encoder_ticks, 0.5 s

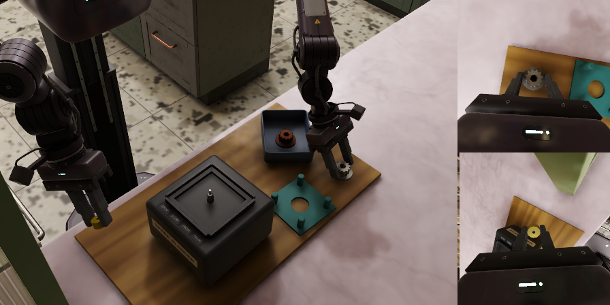R joints 122 69 -125 122 -64 -15 -159, 499 -295 197, 45 -2 -89, -80 -47 -39, 25. L joints 85 41 -116 82 -39 -22 -48, 640 246 31, 51 4 -86, 8 -100 0, 47. Torso joints 867. Base. Camera 1005 -466 904, -49 46 -74, 68 73 1
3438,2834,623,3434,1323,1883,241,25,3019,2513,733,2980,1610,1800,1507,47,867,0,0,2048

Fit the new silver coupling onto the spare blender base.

3438,2834,623,3434,1323,1883,241,0,3023,2514,736,2983,1602,1801,1509,1,867,0,0,2048
